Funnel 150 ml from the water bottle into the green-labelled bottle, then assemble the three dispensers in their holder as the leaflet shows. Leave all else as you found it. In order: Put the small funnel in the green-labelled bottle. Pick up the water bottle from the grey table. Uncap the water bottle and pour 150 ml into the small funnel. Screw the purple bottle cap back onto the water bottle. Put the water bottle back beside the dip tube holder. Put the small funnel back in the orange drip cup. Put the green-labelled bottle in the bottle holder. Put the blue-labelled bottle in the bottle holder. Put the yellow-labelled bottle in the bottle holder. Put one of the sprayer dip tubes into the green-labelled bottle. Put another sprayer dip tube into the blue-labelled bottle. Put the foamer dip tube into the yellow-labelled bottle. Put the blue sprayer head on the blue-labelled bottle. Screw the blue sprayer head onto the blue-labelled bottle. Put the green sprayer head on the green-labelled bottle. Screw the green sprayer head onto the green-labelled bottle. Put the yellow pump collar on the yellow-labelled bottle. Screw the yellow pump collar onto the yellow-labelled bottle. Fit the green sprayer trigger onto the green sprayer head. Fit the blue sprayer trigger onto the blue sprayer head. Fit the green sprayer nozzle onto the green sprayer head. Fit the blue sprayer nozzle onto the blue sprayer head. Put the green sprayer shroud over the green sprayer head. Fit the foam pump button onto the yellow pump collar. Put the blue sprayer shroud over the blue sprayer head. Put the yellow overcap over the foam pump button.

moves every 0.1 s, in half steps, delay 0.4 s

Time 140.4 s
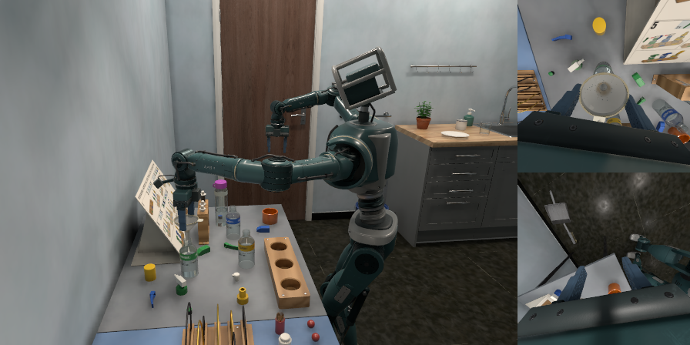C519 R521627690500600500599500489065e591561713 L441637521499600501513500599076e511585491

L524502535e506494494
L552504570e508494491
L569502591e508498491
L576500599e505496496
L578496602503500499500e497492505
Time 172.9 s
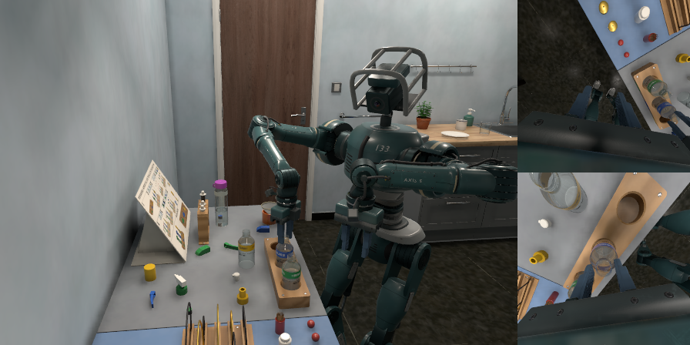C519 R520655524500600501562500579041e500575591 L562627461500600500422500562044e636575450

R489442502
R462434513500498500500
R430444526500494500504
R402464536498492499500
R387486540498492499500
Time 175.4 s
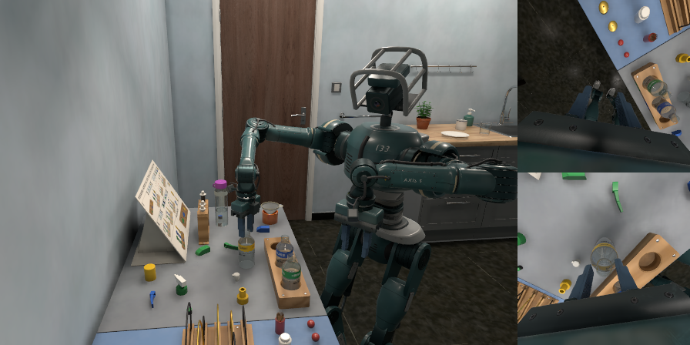C519 R487656536499600500555500583040e495581608 L562627461500600500422500562044e636575450

hold
R500500500500500500495
hold
R500500500500500500495
hold
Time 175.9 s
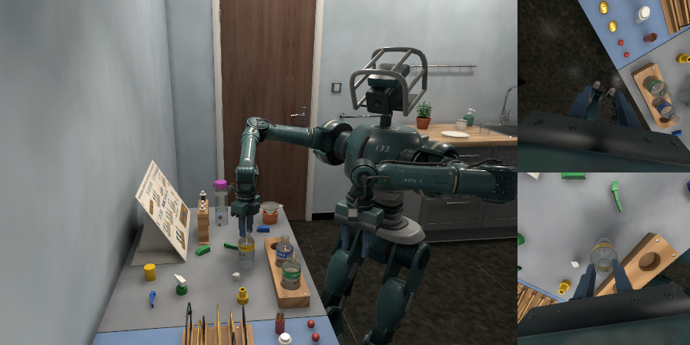C519 R488656536500600500555500583030e495580607 L562627460500600500422500562044e636575450

R500498500500500500495
R500490500500500500504
R500480500
R500466500
R500460500
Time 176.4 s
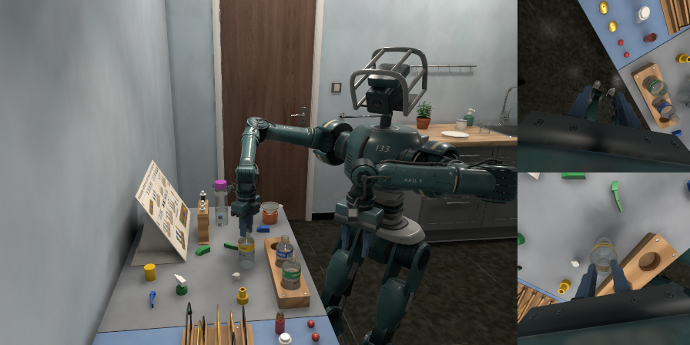C519 R488656536500600500555500583026e495580607 L562627460500600500422500562044e636575450

R500472500
hold
hold
hold
R521468516
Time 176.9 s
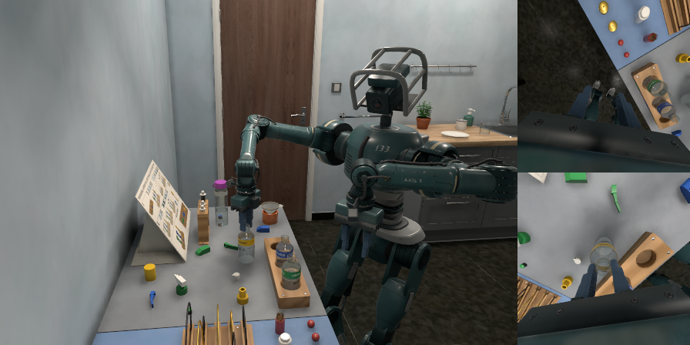C519 R488650536500600500555500583026e496577608 L562627461500600500422500562044e636575450

R544438534500502500500
R568424550499506502500
R587434558500508500500
R600466555501508498500
R600504548501508498500
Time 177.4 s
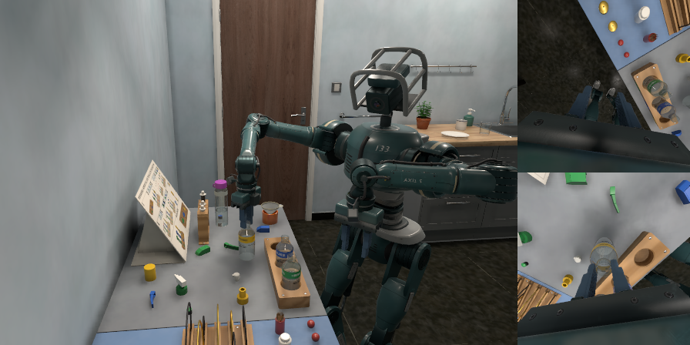C519 R489647537500600501555500583026e496575610 L562627460500600500422500562044e636575450

R574536530501508498500e502498508
R540552512
R515540503
hold
hold
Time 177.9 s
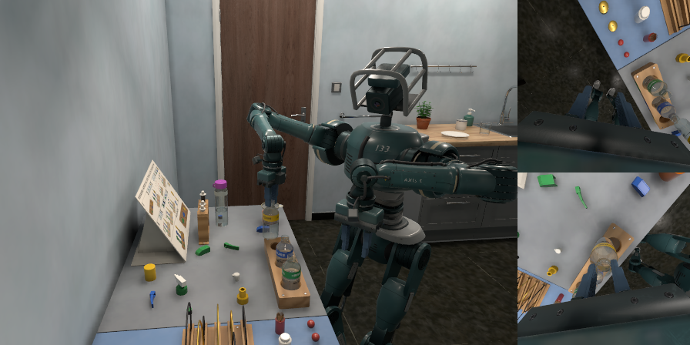C519 R512635550499600500560501580026e498568623 L562627461500600500422500562044e636575450

hold
R502504501499502502500
R503508499
R503516499
R500526500
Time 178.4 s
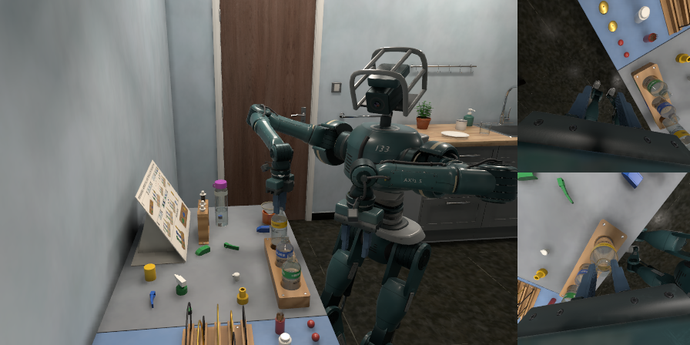C519 R517642552500600500562500578026e498569622 L562627461500600500422500562044e636575450

R500532500
R500534500
R500532500
R498530499
R498524499
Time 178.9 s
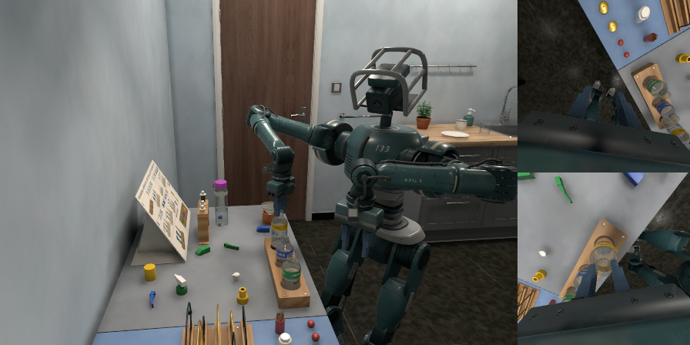C519 R517646552499600499563501578026e497571621 L562627460500600500422500562044e636575450

R500518500
R500510500
R500506500
R500506500
hold
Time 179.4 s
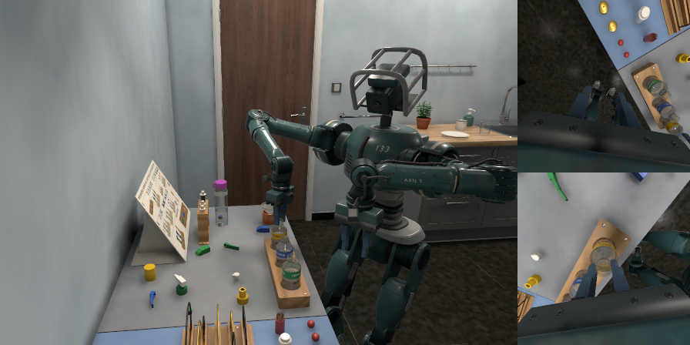C519 R517654552499600500563501578026e496575620 L562627460500600500422500562044e636575450

hold
R500500500
hold
hold
hold
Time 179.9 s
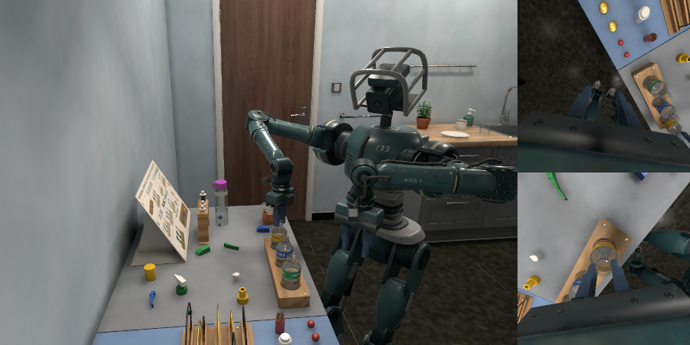C519 R517655552499600500563501578026e496575619 L562627461500600500422500562044e636575450

R500500500500500500518
hold
hold
hold
R500490500
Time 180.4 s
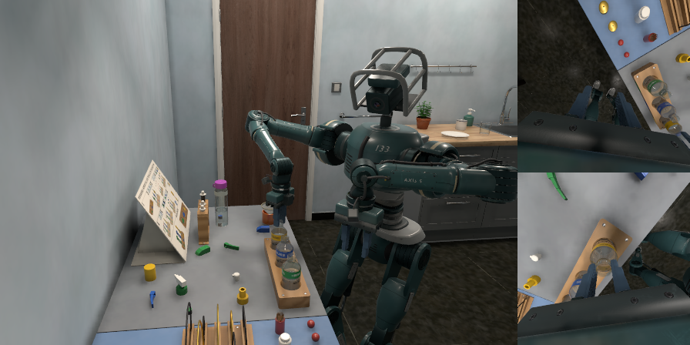C519 R517655552499600500563501578026e496575619 L562627461500600500422500562044e636575450

R499464502
R488444507
R456438516500502500500
R421444529500506500489
R394456540500508500500
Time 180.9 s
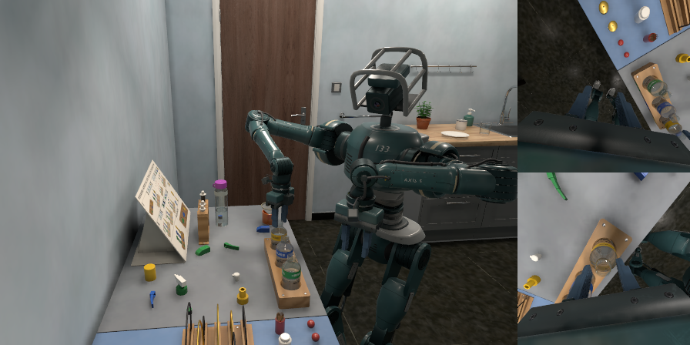C519 R517654552499600500563501578044e496575619 L562627460500600500422500562044e636575450

R381468546502508501500
R374476548502508501500e509506544
R373480550500508500500e508504532
R375482551500508500500
R375488551502508501500
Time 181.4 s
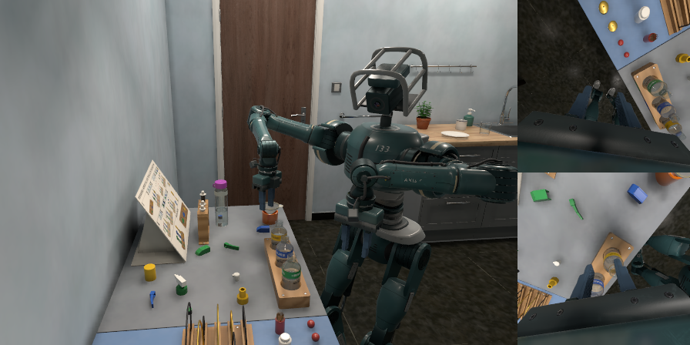C519 R502640558499600499565501576033e498572632 L562627461500600500422500562044e636575450

R373496550502508501500
R376508550502508501500
R386522545501508503500
R406536536501508503500
R439552520
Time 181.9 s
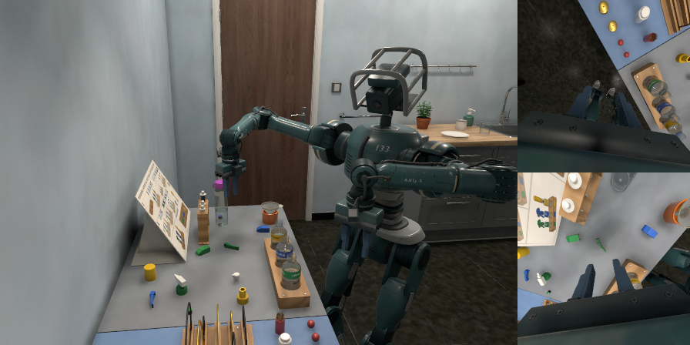C519 R469635571500600500571500571033e500575639 L562627461500600500422500562044e636575450

R468552508
R490532501
R497510501
hold
hold
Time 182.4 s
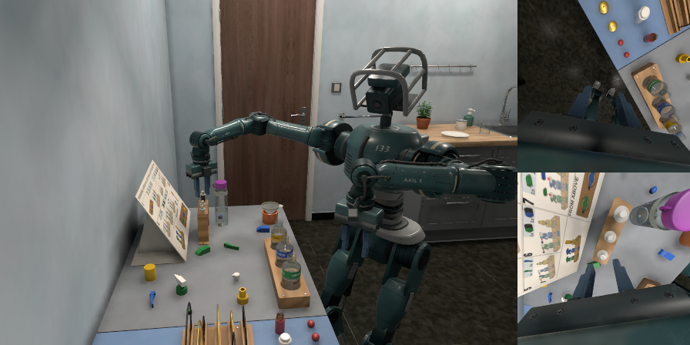C519 R443641582500600500575500566033e497580634 L562627461500600500422500562044e636575450

R508504496
R513508492
R510508492
R504510498501500498494
R500518500
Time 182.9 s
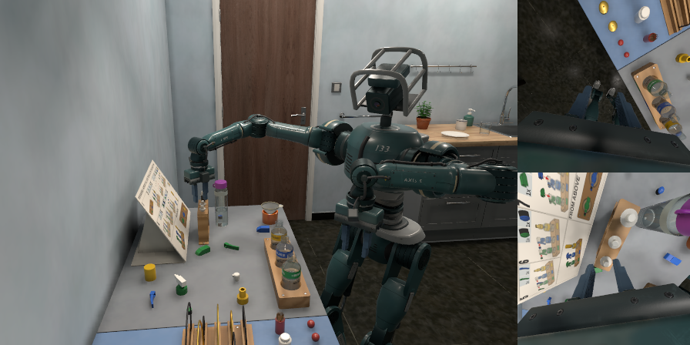C519 R442645582499600500575500566033e497582633 L562627461500600500422500562044e636575450

R500528500498500499495e498504496
R500528500
R500522500
R500514500
hold
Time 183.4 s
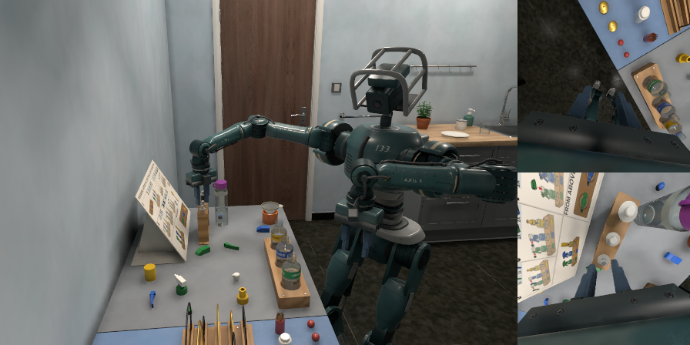C519 R444648581500600501575500566027e496582633 L562627460500600500422500562044e636575450

hold
R501500498500500500494
hold
R500500500500500500494
hold
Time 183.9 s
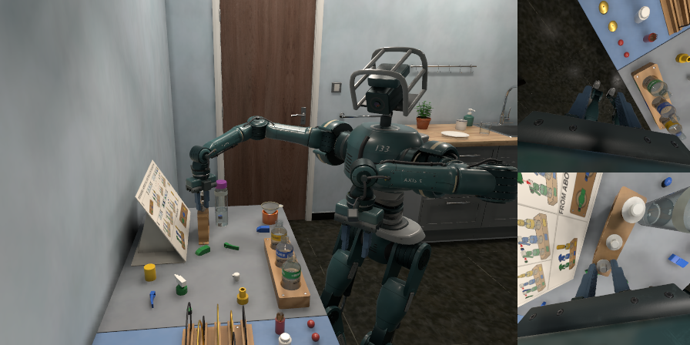C519 R444653581500600500575500566025e496583633 L562627461500600500422500562044e636575450

R500500500500500500495
hold
R500498500
R500492500
R500482500500500500497
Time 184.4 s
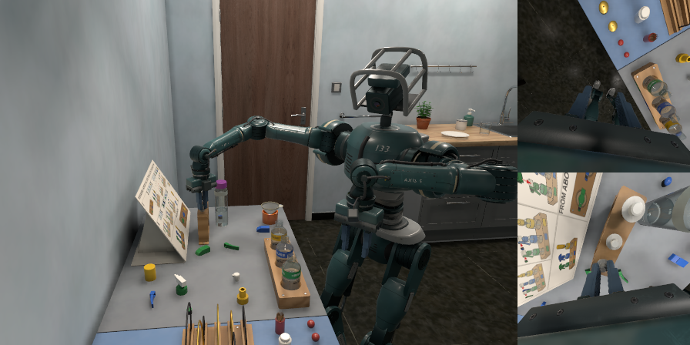C519 R444653581500600500575500566013e496583632 L562627461500600500422500562044e636575450

R500466500500500500497
R500448500500500500497
R500426500500500500497
R499412502500500500497
R500406500500500500497
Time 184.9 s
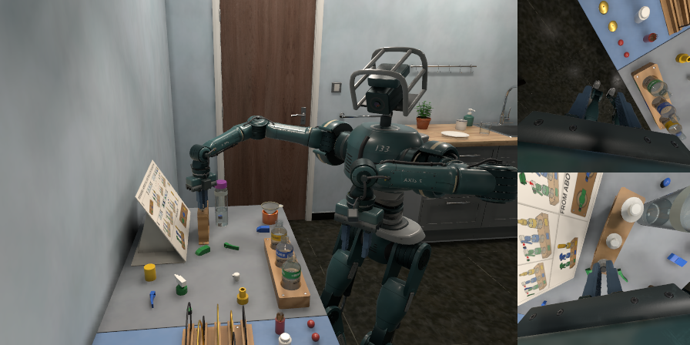C519 R444651581500600500575500566011e496583633 L562627460500600500422500562044e636575450

R500410500
R500422500
R501440498
R502466501
R500488500500500500497
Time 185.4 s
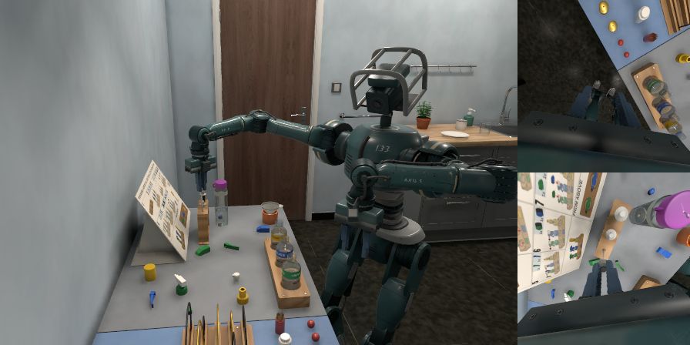C519 R444632581500600499575500566011e498576633 L562627461500600500422500562044e636575450

R500500500500500500497
R500502500500500500497
R505500496502500501497
R530496469500498500497e502486494
R560492439500496500497
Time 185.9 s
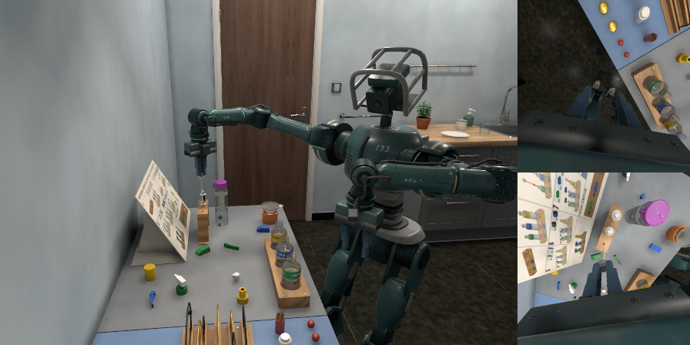C519 R444618581500600500575500566011e498572632 L562627461500600500422500562044e636575450

R580490419500496500497
R589488413500498500497
R590488411501498498497
R589486413501496498497
R590484411498494499500
